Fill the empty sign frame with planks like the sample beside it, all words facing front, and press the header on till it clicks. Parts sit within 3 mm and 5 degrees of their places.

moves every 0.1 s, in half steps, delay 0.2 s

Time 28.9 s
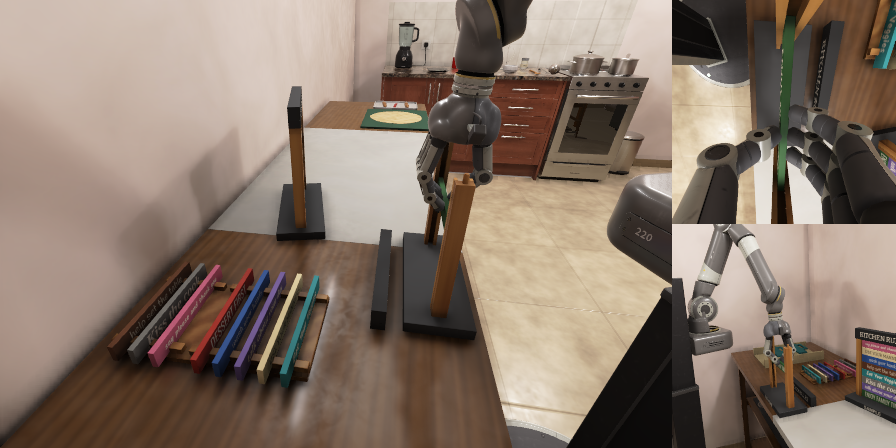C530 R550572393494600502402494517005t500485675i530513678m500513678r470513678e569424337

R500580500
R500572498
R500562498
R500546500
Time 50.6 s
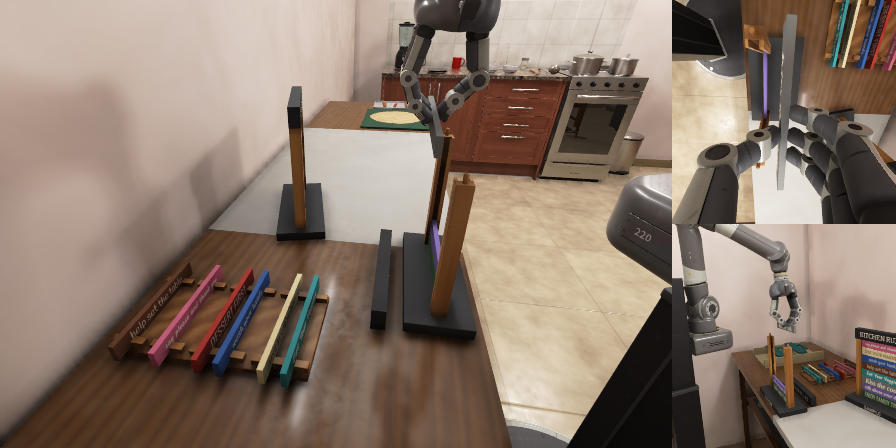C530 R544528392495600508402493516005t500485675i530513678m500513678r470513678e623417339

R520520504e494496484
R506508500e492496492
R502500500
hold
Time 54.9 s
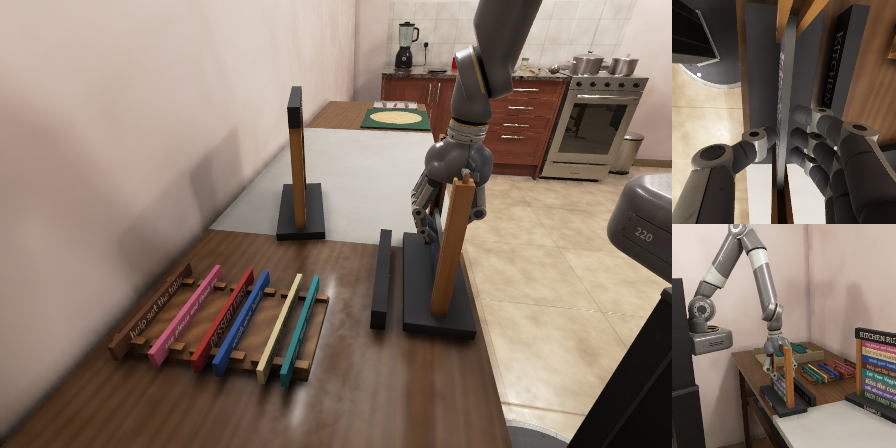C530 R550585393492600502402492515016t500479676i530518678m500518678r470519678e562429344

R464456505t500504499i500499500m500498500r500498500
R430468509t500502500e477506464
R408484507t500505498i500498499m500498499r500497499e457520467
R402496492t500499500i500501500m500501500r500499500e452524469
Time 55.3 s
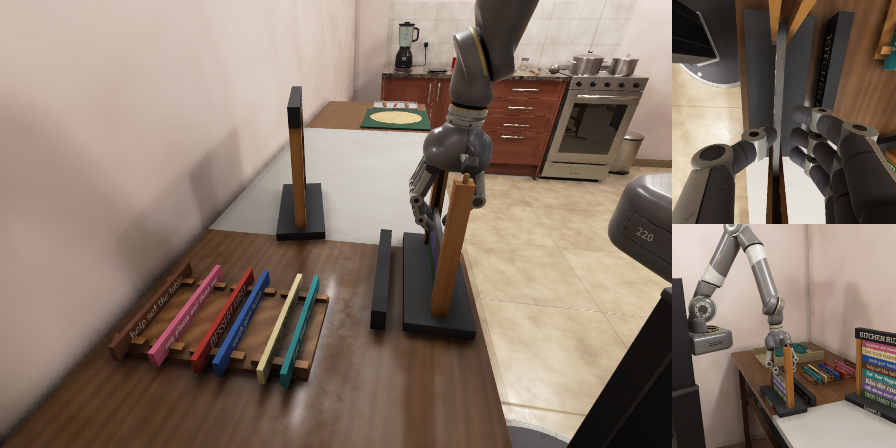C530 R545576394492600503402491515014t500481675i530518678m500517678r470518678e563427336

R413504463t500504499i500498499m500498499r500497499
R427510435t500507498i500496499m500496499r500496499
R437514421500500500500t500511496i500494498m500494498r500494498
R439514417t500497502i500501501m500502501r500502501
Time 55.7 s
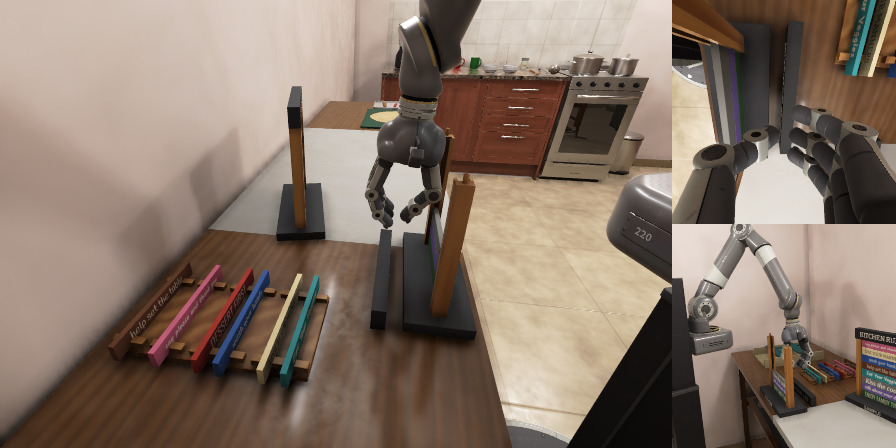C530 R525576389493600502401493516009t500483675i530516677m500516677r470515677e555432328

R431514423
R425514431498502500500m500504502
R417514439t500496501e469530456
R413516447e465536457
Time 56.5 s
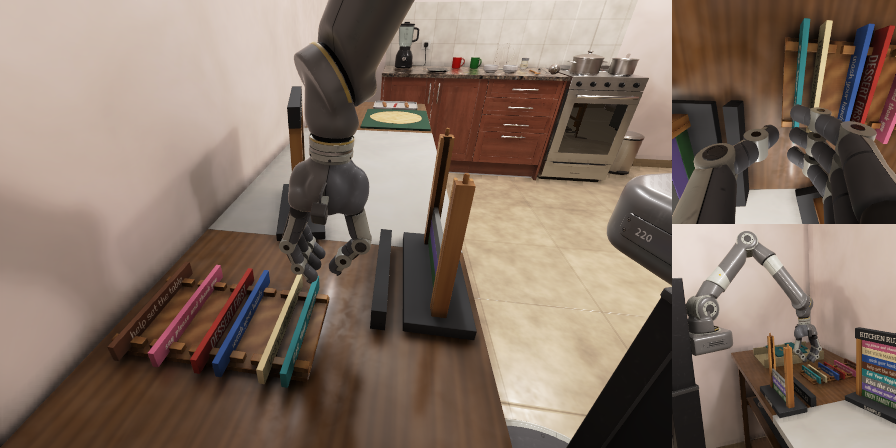C530 R491583360494600502402494517012t500481676i530516678m500517678r470516678e541444308

R494526498e486514506
R500508500e498502506
Re502498504
hold
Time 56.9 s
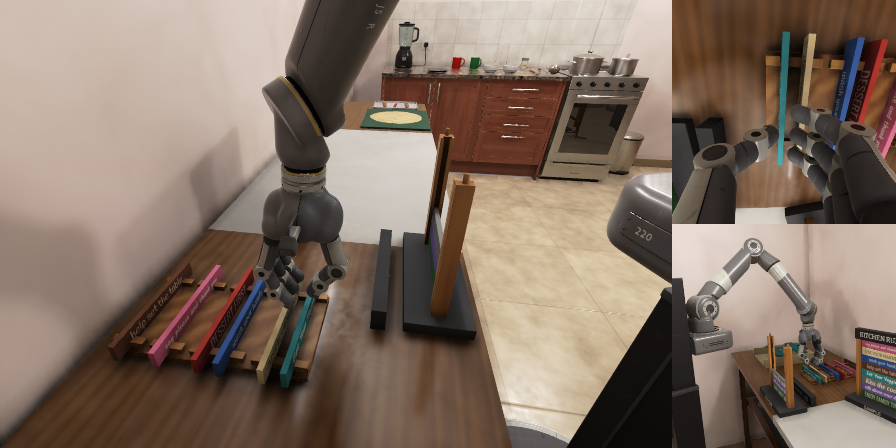C530 R486590357494600502402494517012t500481676i530516678m500517678r470516678e537449308

R500502502
R500518502
R500534502498500500500
R500542502
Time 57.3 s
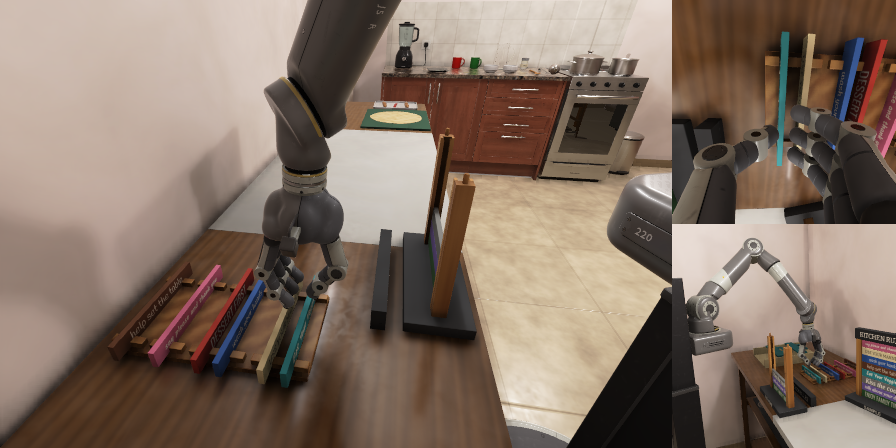C530 R486591357493600501402493516012t500481676i530516678m500517678r470516678e536449309

R500542500
R500534500500500502500
R502524500
R502512500
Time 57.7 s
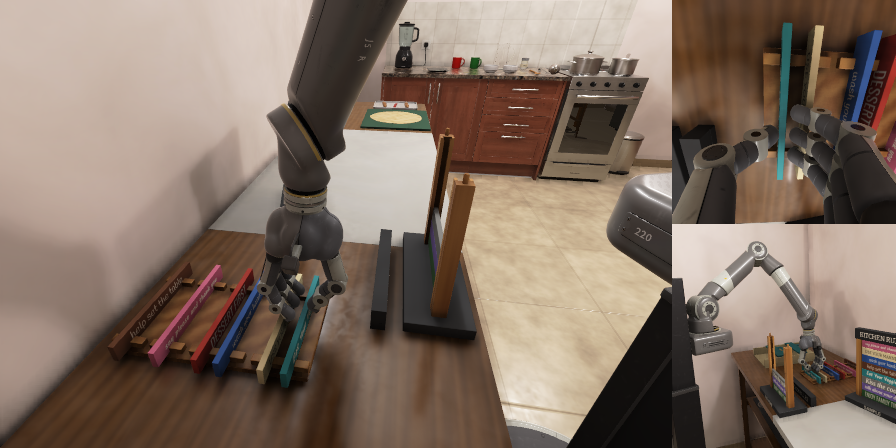C530 R486600357494600501402494516012t500481676i530516678m500517678r470516678e532454312

hold
hold
Rt500504500i500496500m500496500r500496500
Rt500505500m500495500r500495500
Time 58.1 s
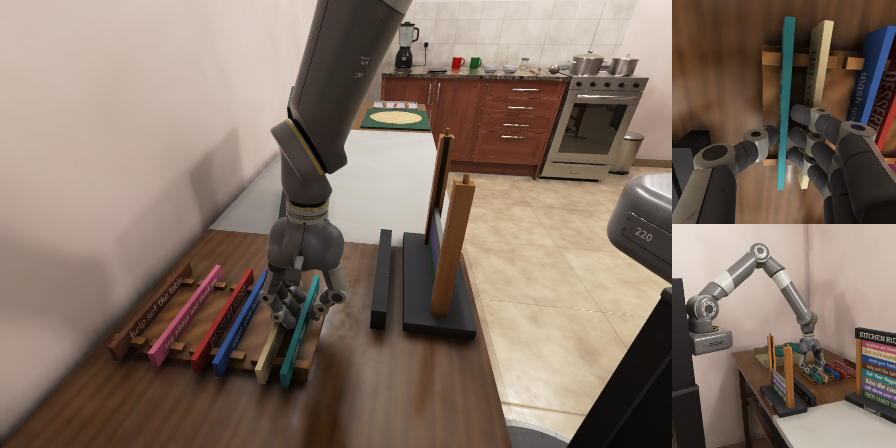C530 R486602357493600501402493517012t500481676i530516678m500516678r470516678e532455313

Rt500505500i500495500m500494500r500495500
Rt500501500i500499500m500499500r500499500
Rt500506497i500498499m500497498r500497498
Rt500512495i500495498m500495497r500494497
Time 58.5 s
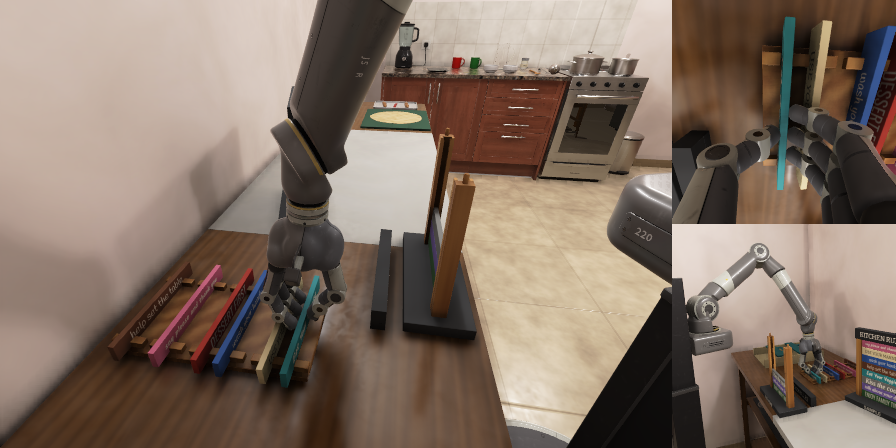C530 R486602357493600501402493517007t500483677i530513678m500513679r470513679e532455313

Rt500515493i500493497m500492497r500492497
Rr500493497
Ri500492497m500492497r500492497
hold
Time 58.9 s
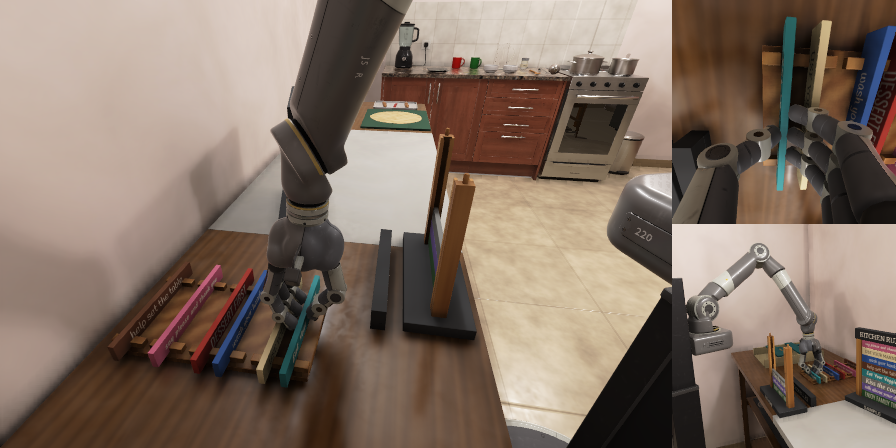C530 R486602357493600501402493517005t500485676i530513678m500513678r470513678e532455313

hold
R500478500e510490488
R500452500e522474482
R502426500e536458481
R506408504e546450483
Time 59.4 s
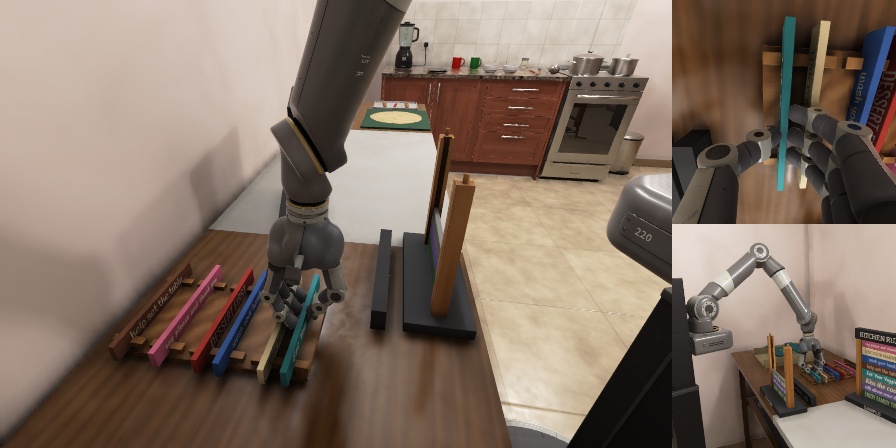C530 R486599357493600501402493517005t500485676i530513678m500513678r470513678e534452311

R522404512e556444489
R540408521502500498500
R554416531
R563424537502500498500
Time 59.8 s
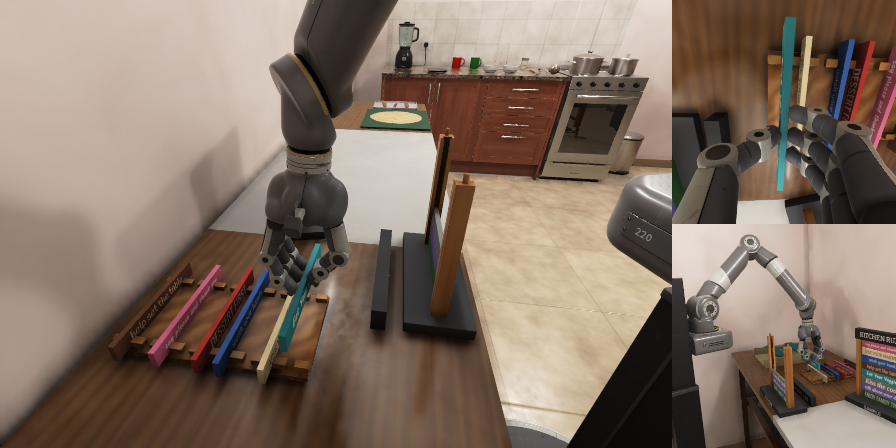C530 R490579359492600501402492517005t500485676i530513678m500513678r470513678e547439308

R567428539
R567428537502500498500
R567428537
R567428539502500498500
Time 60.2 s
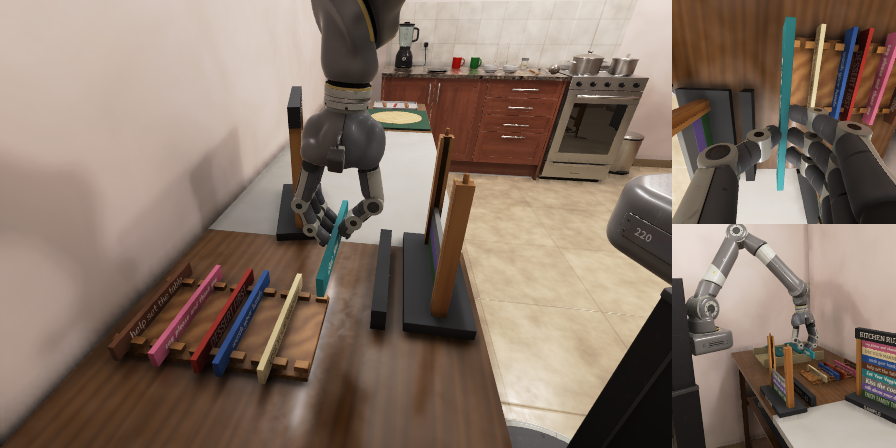C530 R504562367492600502402492516005t500485676i530513678m500513678r470513678e563427312

R567428539502500496500e584464517
R565430537e588468523
R552446529502500498500e580474529
R538460523502500498500
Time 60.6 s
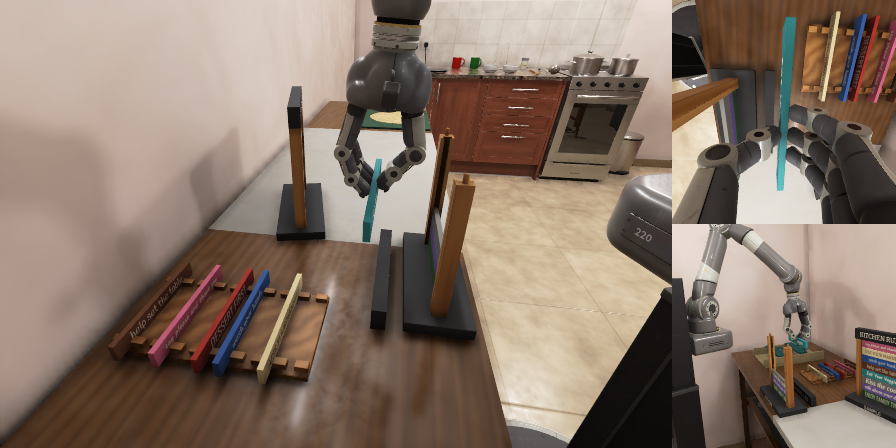C530 R519546375493600504402492516005t500485676i530513678m500513678r470513678e583418318

R530466518
R530468516502500496500
R536466519e597496578
R540464523e599504574
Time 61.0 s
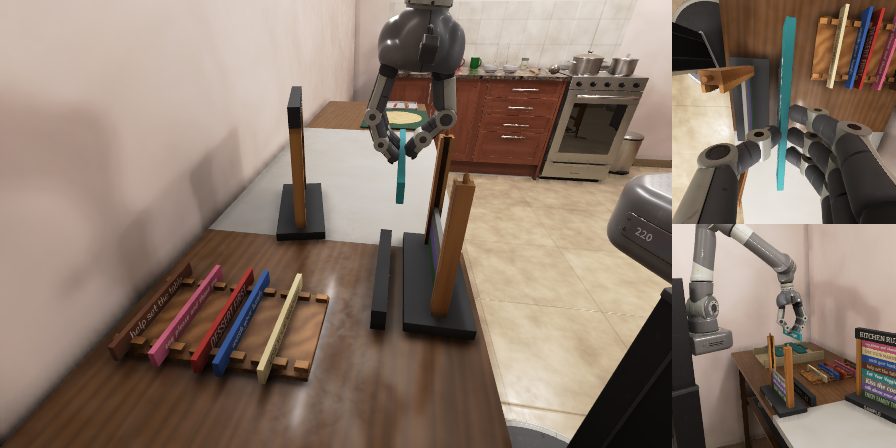C530 R527537380493600504402493516005t500485676i530513678m500513678r470513678e600415328

R544460527502500500500e585508545
R550466527
R565482535502500498500
R571500539502500498500
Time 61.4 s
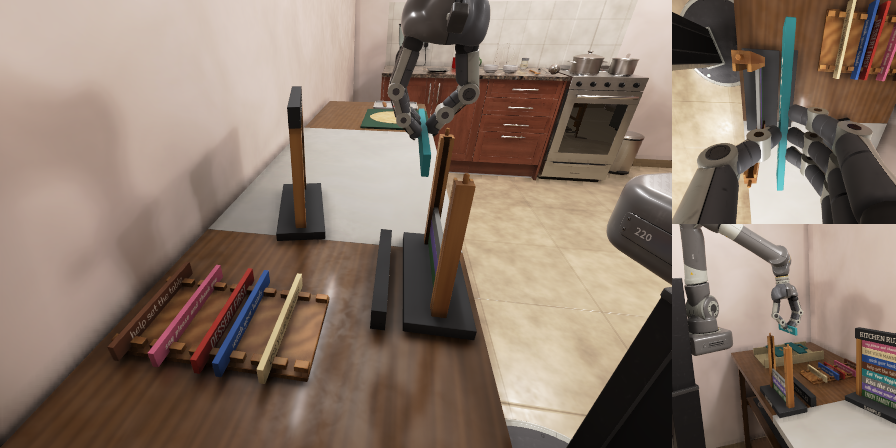C530 R536529386493600506402493516005t500485675i530513678m500513678r470513678e621417340

R554516531502500498500e522502490
R530522514e490494480
R510516502
R502504502
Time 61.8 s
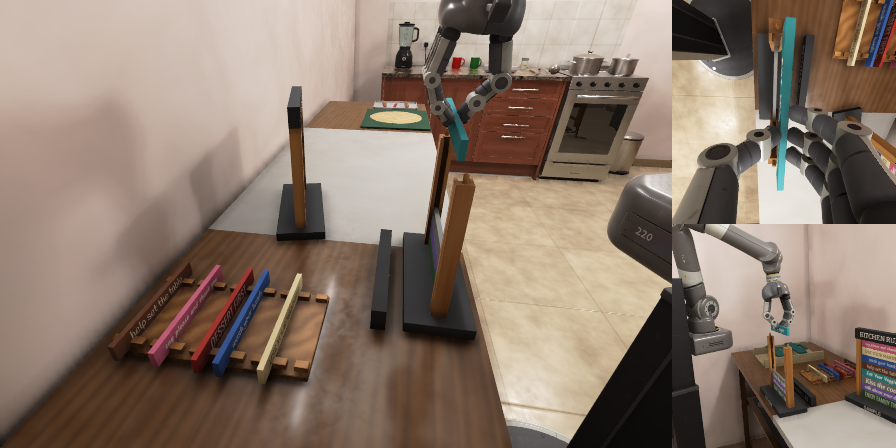C530 R550530393494600507402493516005t500485675i530513678m500513678r470513678e628418340

hold
hold
R498512496
R500522498e480496490
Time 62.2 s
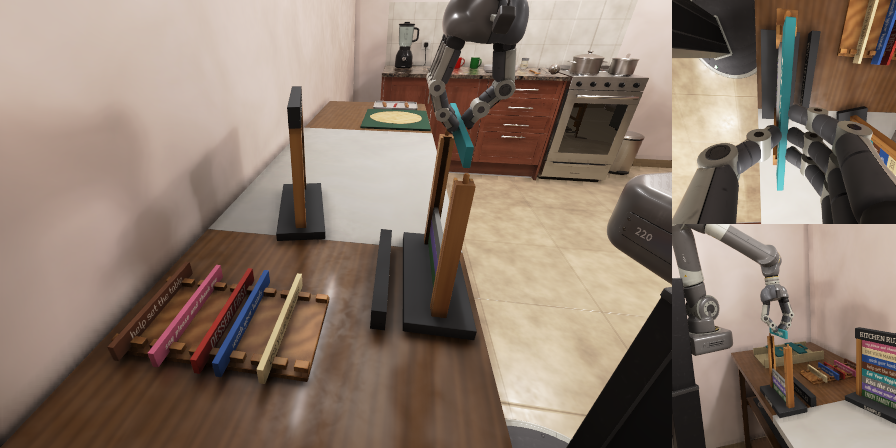C530 R550531393494600507401493516005t500485675i530513678m500513678r470513678e627417339

R500522500500500502500e476494486
R500518498e480494488
R500512496e484496490
R500508496e488498492
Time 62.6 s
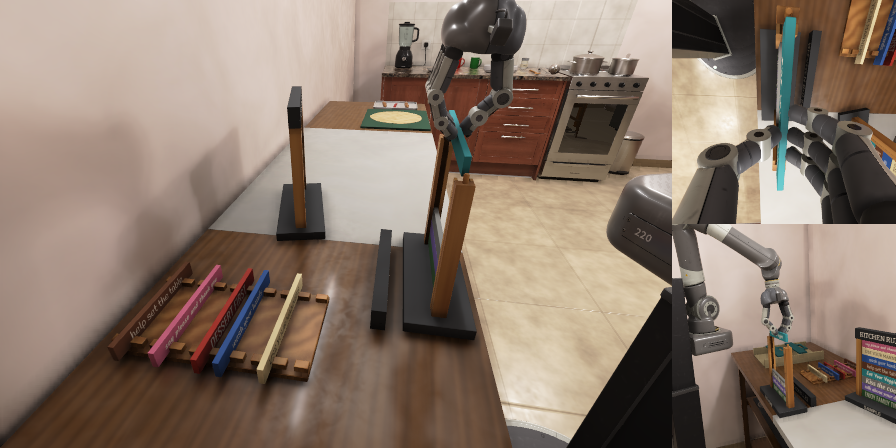C530 R550535393494600507402493516005t500485675i530513678m500513678r470513678e623416337

R500504496e492498492
R500504496e492498494
R500506498496500500500
R500510500492500500500
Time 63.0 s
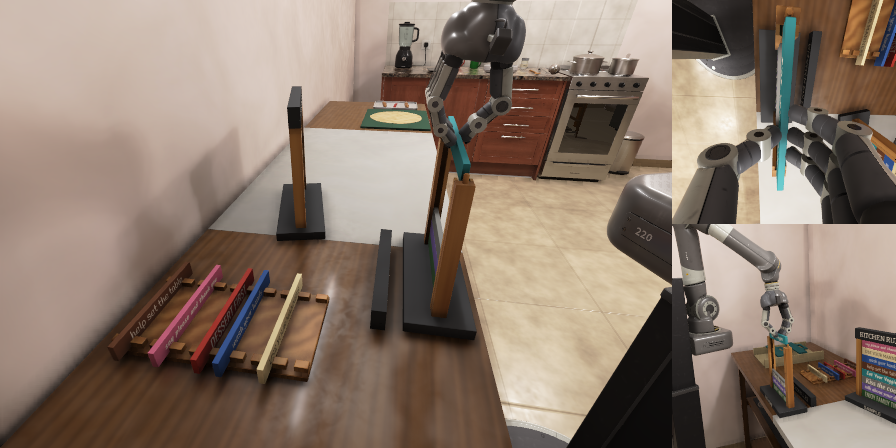C530 R550537392494600507402492516005t500485675i530513678m500513678r470513678e620416335

R498512500492500502500
R500514500494500502500
R502520500496500500500
R500532502496498500500
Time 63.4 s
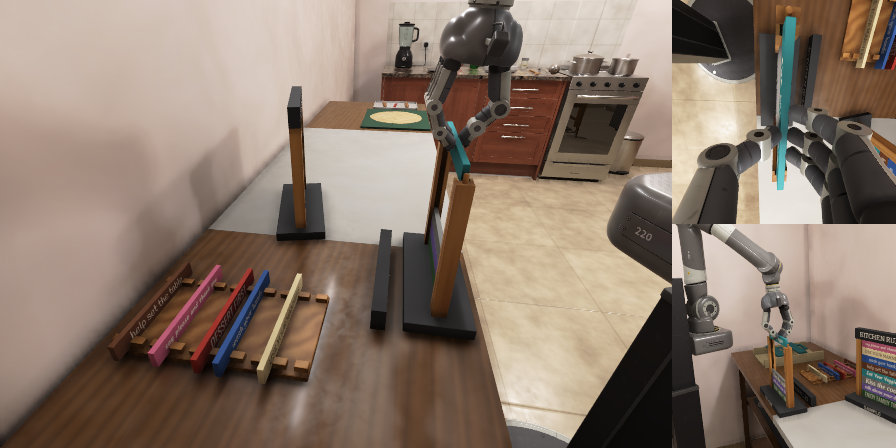C530 R550539393493600502402493516005t500485675i530513678m500513678r470513678e614415334

R498546500
R498558500
R500570500
R500576500
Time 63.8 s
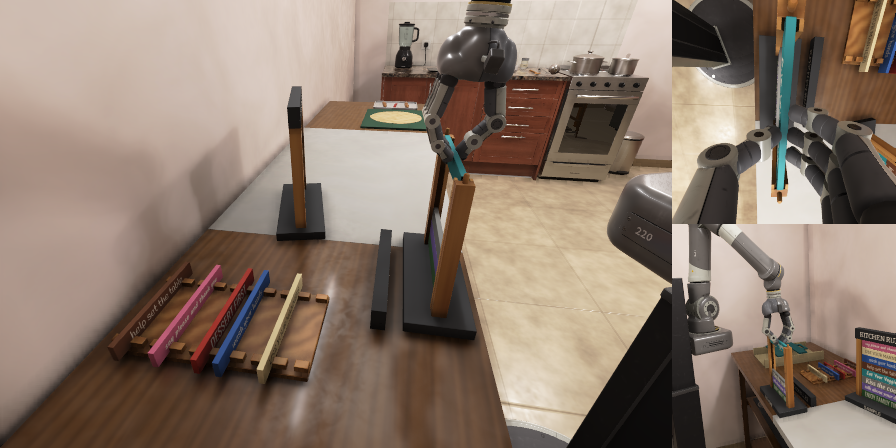C530 R550547393493600500401493516005t500485675i530513678m500513678r470513678e593416328

R500578500
R502576500502500502500
R502566500
R502554500
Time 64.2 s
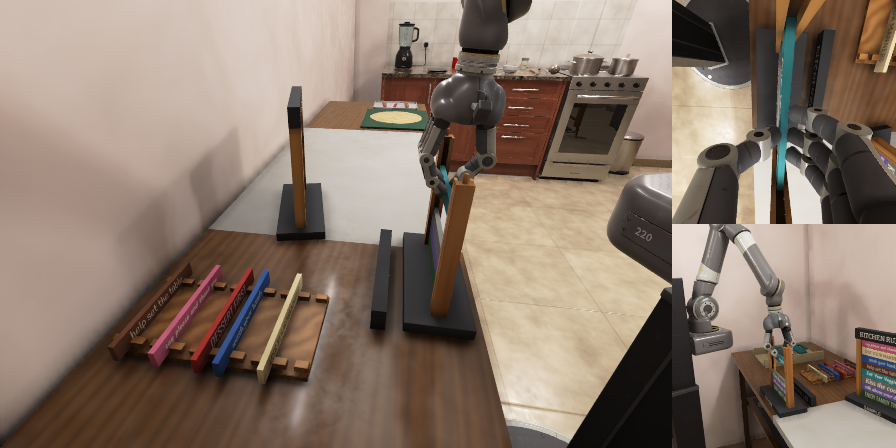C530 R550564393493600500401493516005t500485675i530513678m500513678r470513678e573422331

R502540500
R500528498t500510496i500494498m500494498r500495498
R500514498t500503499i500498499m500498499r500498499
Rt500499500i500501500m500501500r500501500
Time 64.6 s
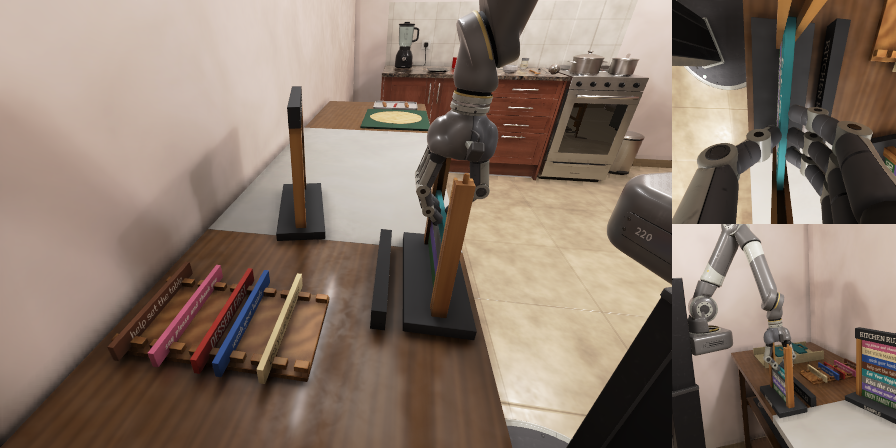C530 R550575393493600501402493516005t500485675i530513678m500513678r470513678e565426337

Rt500498500i500502500m500502500r500502500
Rt500497500i500503500m500503500r500503500
Rt500497500i500503500m500503500r500503500
hold
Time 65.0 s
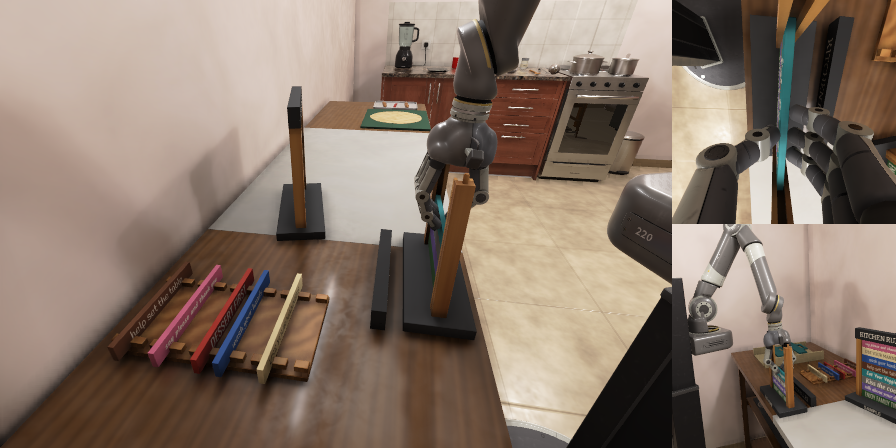C530 R550576393492600501402492516009t500483676i530515678m500515678r470515678e565426337

Ri500502500m500502500r500503500
Rr500502500
Rt500499500
Rm500501500
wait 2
R498478500
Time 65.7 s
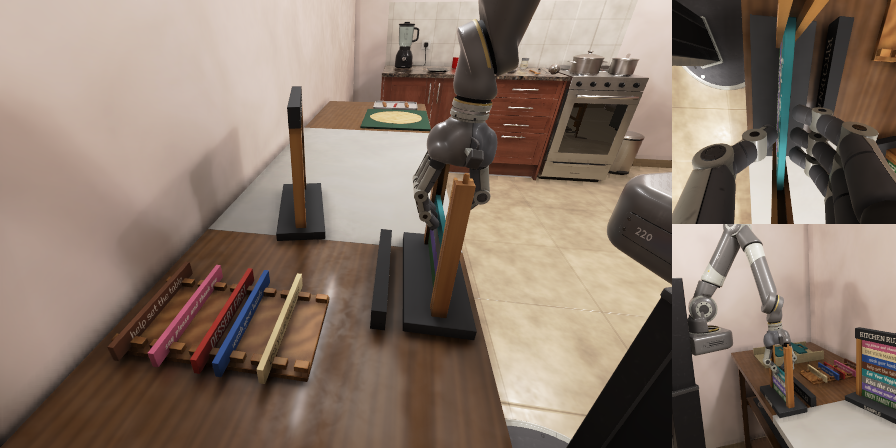C530 R550576393492600501402492516016t500479676i530518678m500518678r470518678e565426337

R492458502t500501500i500499500m500499500r500499500
R464456505t500504498i500498499m500497499r500498499
R432466511t500501500i500499500m500499500r500499500e478508474
R408484511t500505498i500498499m500497499r500497499
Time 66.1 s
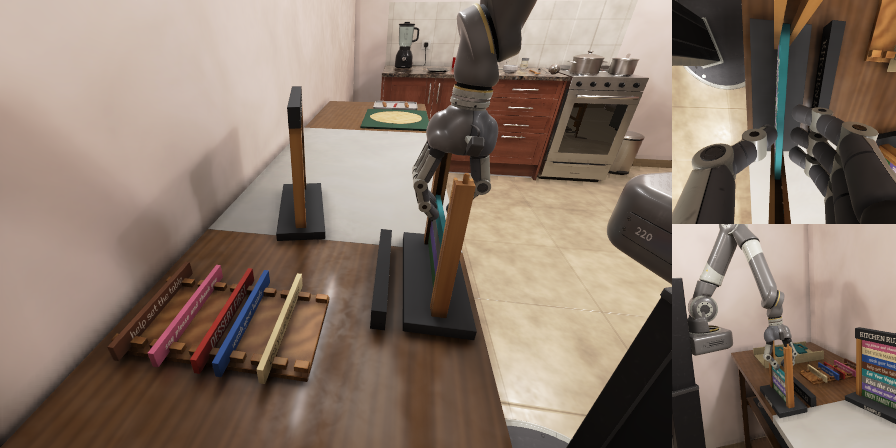C530 R547569394492600501402492516014t500480676i530517678m500518678r470518678e569424333

R400498504t500508498i500496499m500496499r500496499
R400508492500502502500t500511496i500494498m500494498r500494498
R402516480500502504500t500497502i500501501m500501501r500501501
R406522469502500506500m500503501e458528479
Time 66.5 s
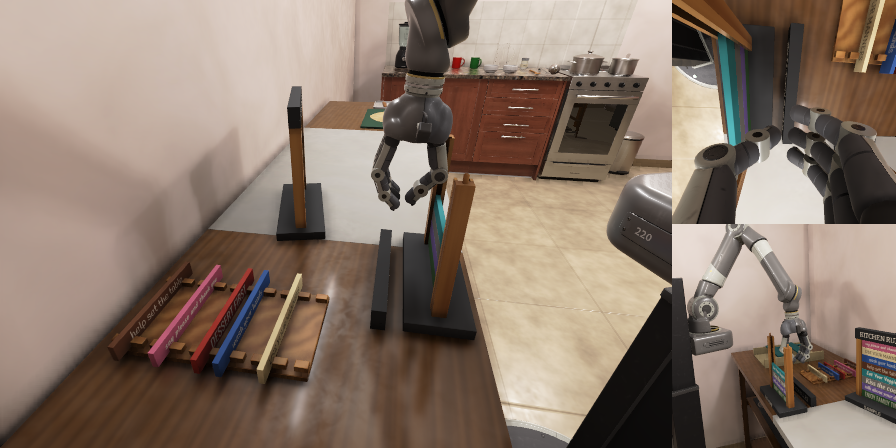C530 R525568394493600501402493516003t500487673i530514677m500513677r470514677e558429329

R409524461e460530473
R409524461502500506500e460530477
R407522465500500506500e460532479
R404520471500500506500t500499500e460536481
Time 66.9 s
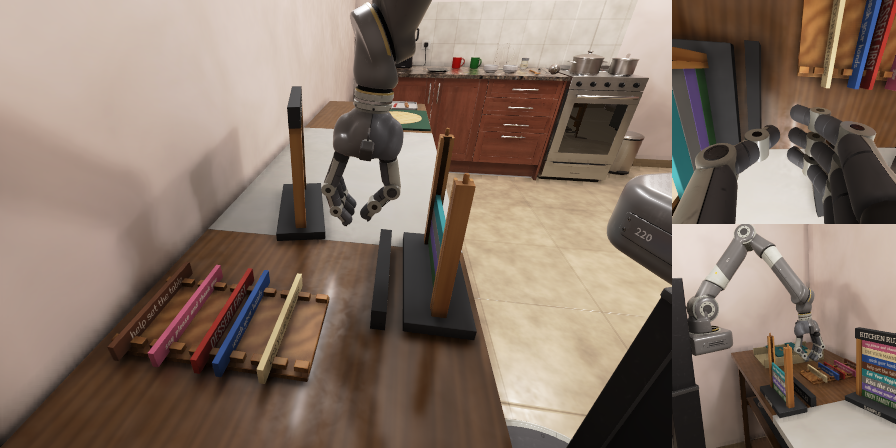C530 R504573386490599502402490516011t500482676i530516678m500516678r470516678e548436323

R402518472502500506500
R400514476502500506500
R400512478
R400512482500500504500
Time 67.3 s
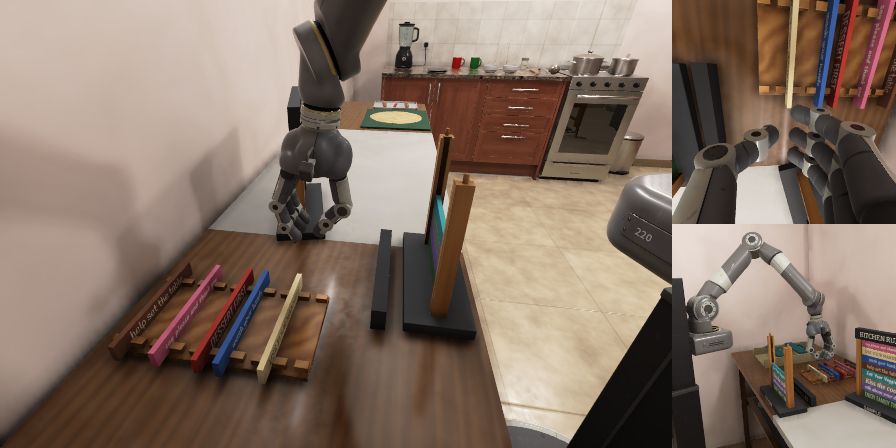C530 R482577380487599502402487516012t500481676i530516678m500516678r470516678e539445319

R400512482500500506500e462550489
R400510482
R400510480502500506500
R400512482
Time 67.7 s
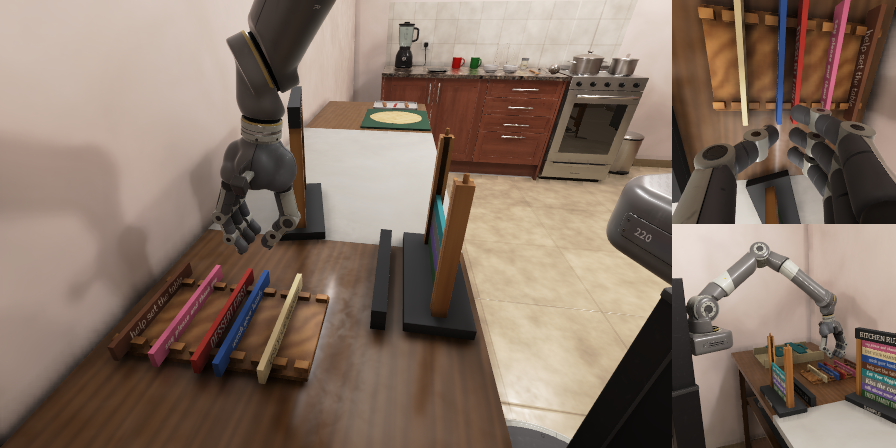C530 R460580376485599502403485516012t500481676i530516678m500516678r470516678e530457317

R400512482500500504500
R398510482500500506500
R400512484e468570509
R406518485502500506500e468576511
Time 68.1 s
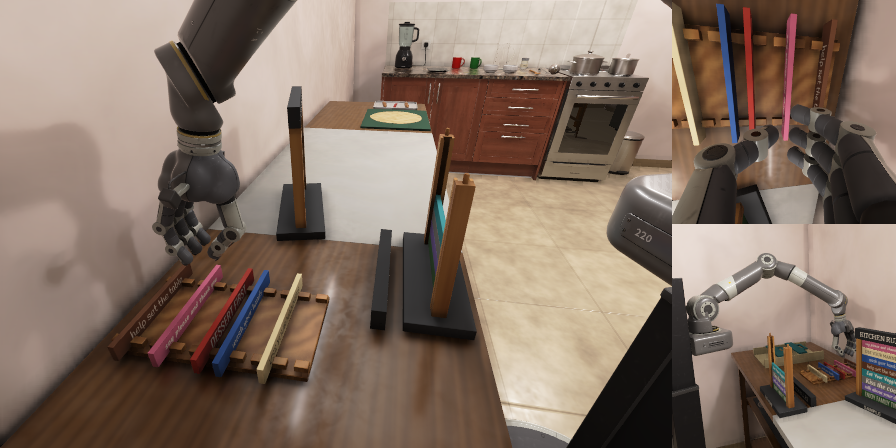C530 R437582372483598502403482516012t500481676i530516678m500516678r470516678e522471318

R416528487e474576520
R446538491e482562520
R476540500e490540512
R492524502
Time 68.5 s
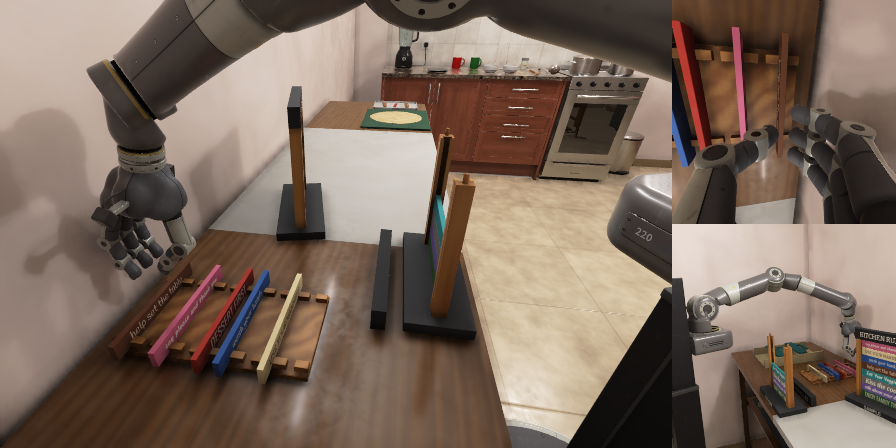C530 R420588368481598503403481516012t500481676i530516678m500516678r470516678e515488322

R498506500
hold
R500500500500500502500
hold
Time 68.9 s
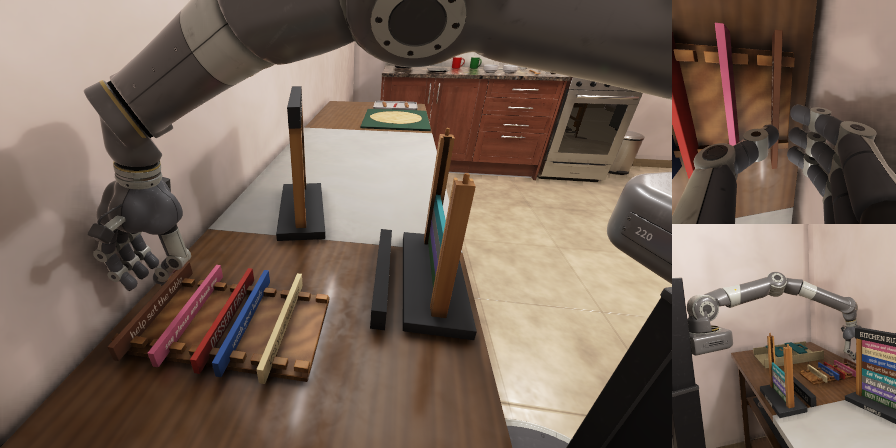C530 R419592368480598503403480516012t500481676i530516678m500516678r470516678e515491322

hold
R502518502
R504536502
R504546502
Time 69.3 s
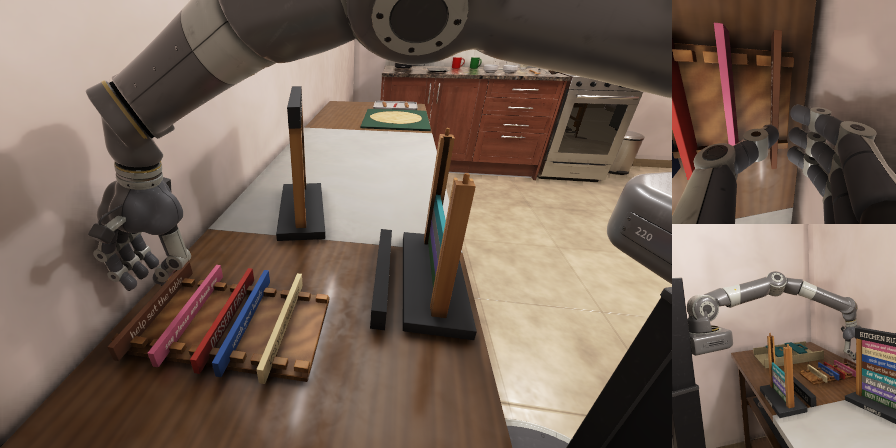C530 R419593368480598503404479516012t500481676i530516678m500516678r470516678e515491322

R502542502
R502536500
R500524500
R502512500
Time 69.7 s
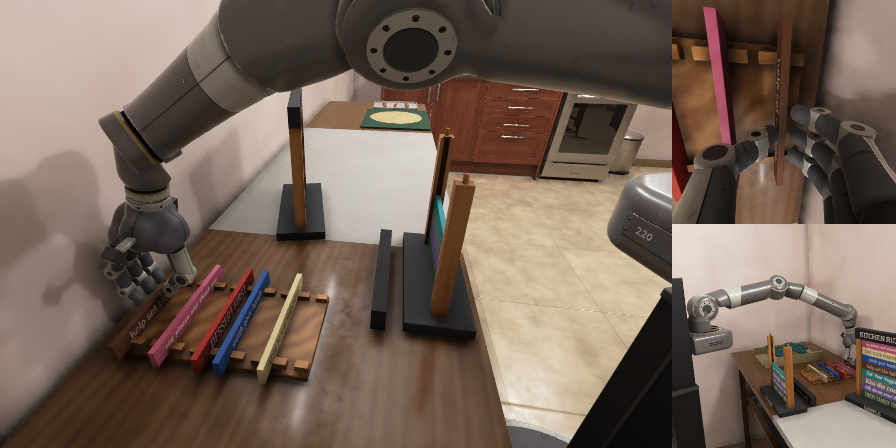C530 R419603369480598503403480516012t500481676i530516678m500516678r470516678e514496323

R500504500
hold
Rt500505500i500496500m500496500r500495500
Rt500506500i500495500m500495500
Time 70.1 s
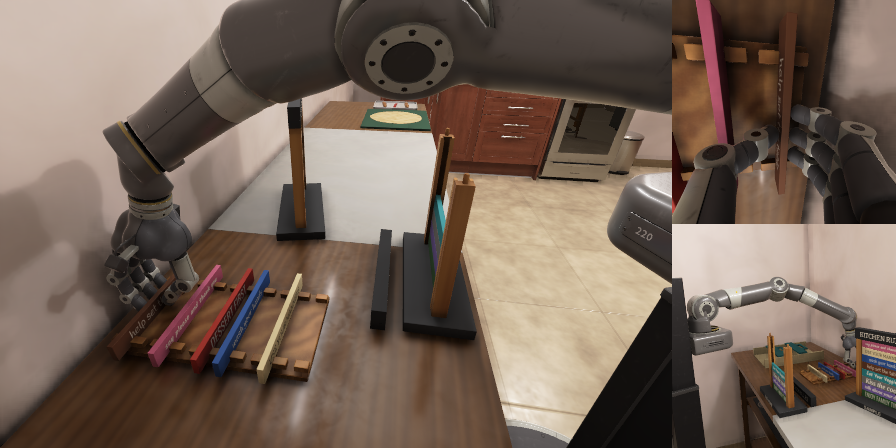C530 R419604368480598503403479516012t500481676i530516678m500516678r470516678e514497324

Ri500495500m500495500r500494500
Rt500502499i500499500m500499500r500498500
Rt500507496i500497498m500498498r500496498
Rt500513494i500494497m500495497r500494497
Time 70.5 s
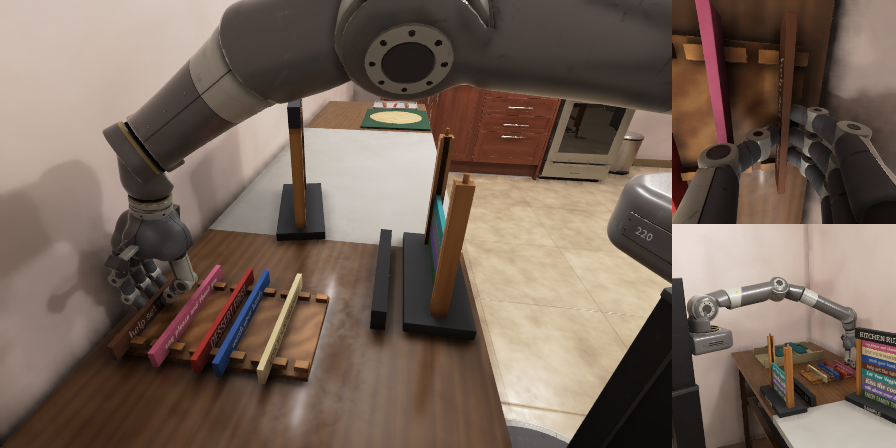C530 R419604369480598503404479516007t500483677i530513679m500513679r470513679e514497324

Rt500516493i500493497m500493497r500492496
hold
hold
R500478500
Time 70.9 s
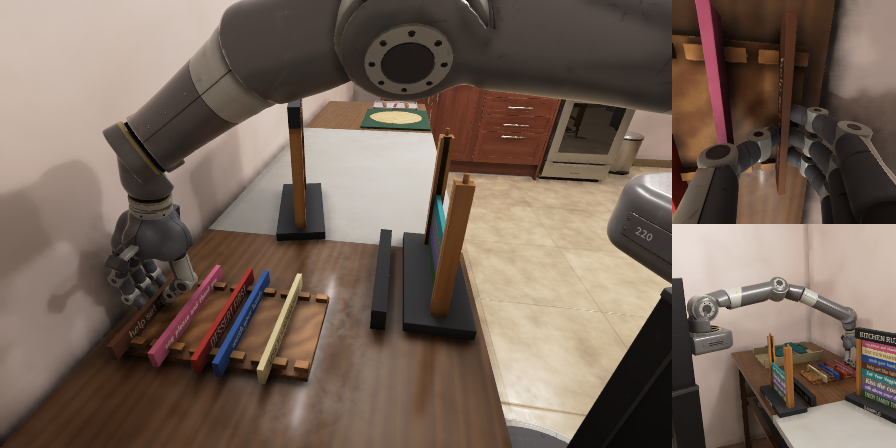C530 R419604368480598503403479516005t500484676i530513678m500513677r470513678e514497324

R500454500
R504428500
R510416502
R526412504e518434478
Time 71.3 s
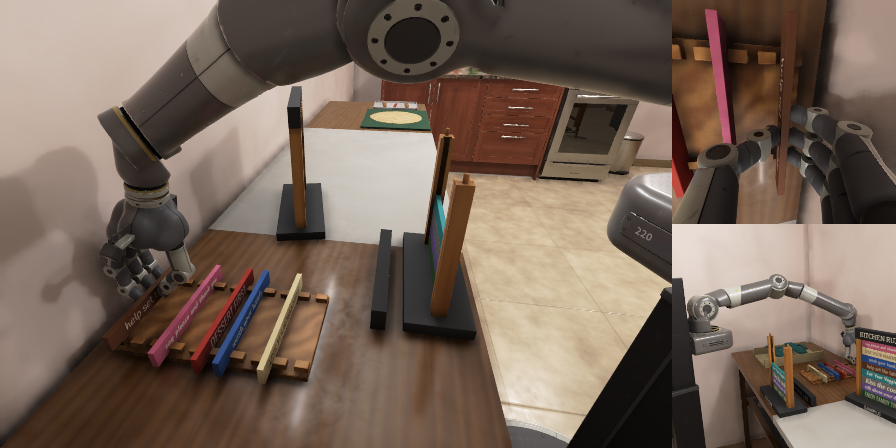C530 R420595369479598503404479516005t500484676i530513678m500513677r470512678e515491322

R550420509
R570434513502500498500
R584446515
R588452517
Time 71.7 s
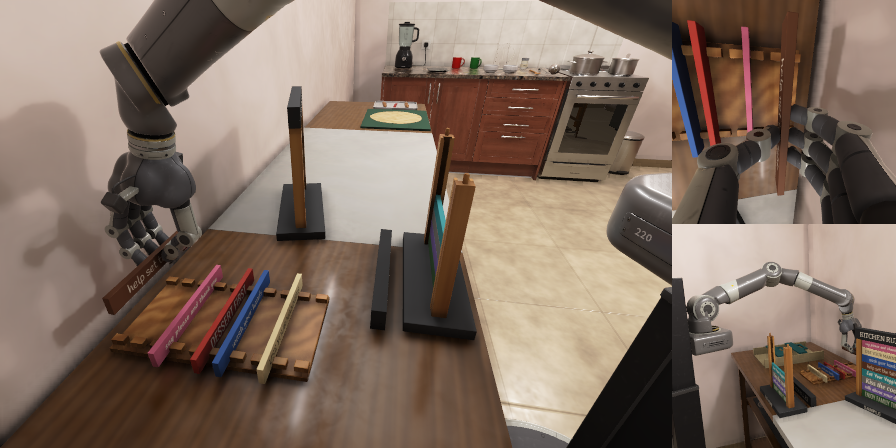C530 R430578370479598504404479516005t500484676i530513678m500513677r470512678e521473317

R590452517500500496500
R590454517e544434487
R588454517502500496500
R588454515
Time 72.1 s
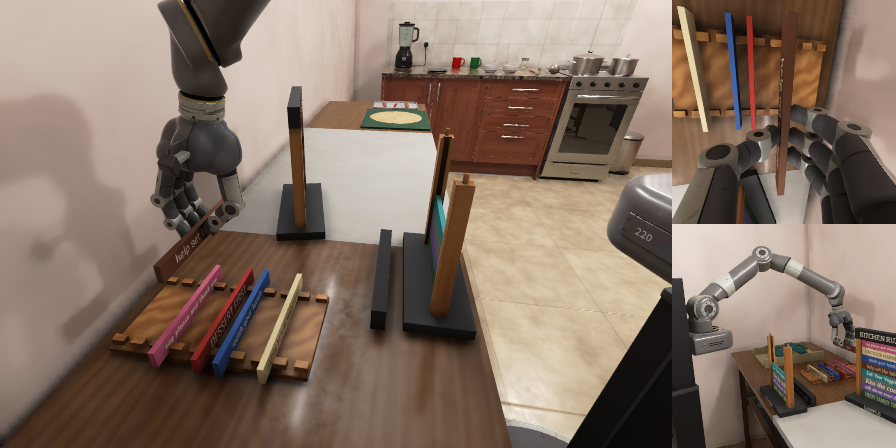C530 R449567374480598504403479516005t500484676i530513678m500513677r470512678e531455314

R590454517502500496500
R590454519
R588454517500500496500
R590452517e560450499
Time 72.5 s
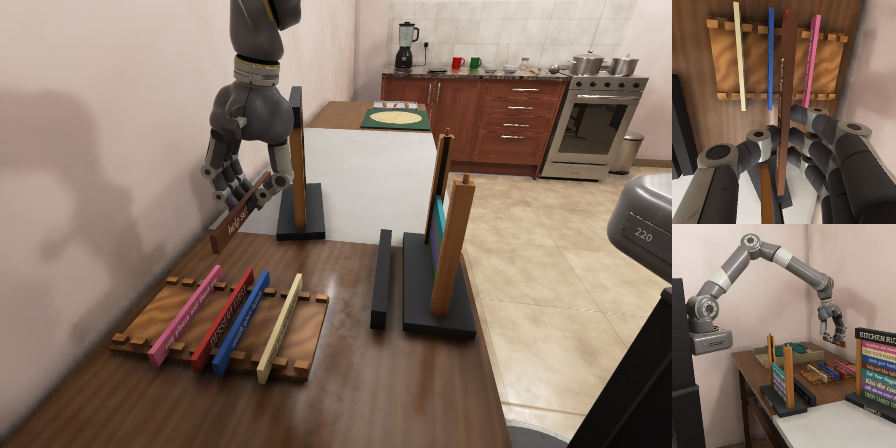C530 R469557378481598506403480516005t500484676i530513678m500513677r470512678e544441313

R590452517502500496500
R588454517
R588454517500500496500
R588454519500500496500
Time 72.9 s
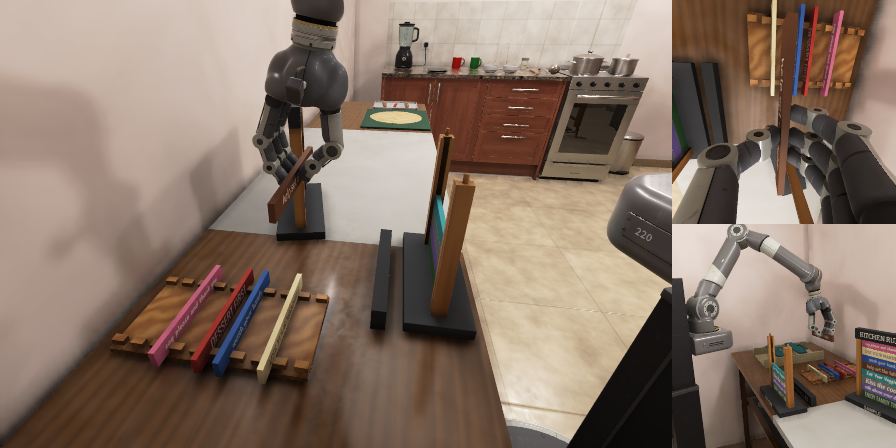C530 R489546381482598507403481515005t500484676i530513678m500513677r470512678e559429314

R588452519502500496500
R590452517
R586454517502500496500e598468524
R568468515e578478523
